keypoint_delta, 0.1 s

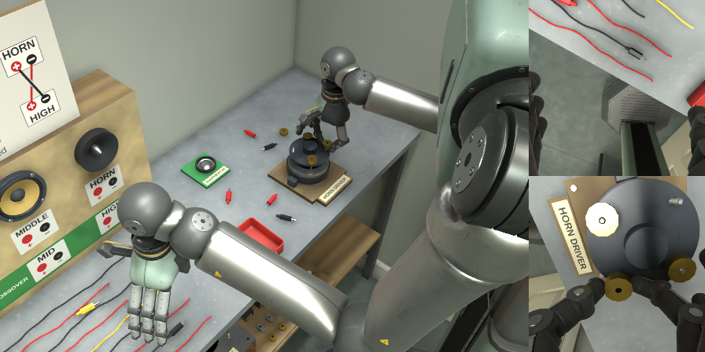R 170 885 968, 0 100 1, -65 -1 76, 20, tips 0 -19 144, 23 78 145, 0 19 146, -23 78 145. L -160 800 478, 0 100 0, 25 0 97, 126, tips 0 76 145, 23 -74 147, 0 -74 147, -23 -74 147. Base. Camera 1001, 1 72 69, 100 -1 0

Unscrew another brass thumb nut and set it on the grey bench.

R501481503492499512510499489t500509497i500501500m500485494 L500500500500500500500500500 B500500500
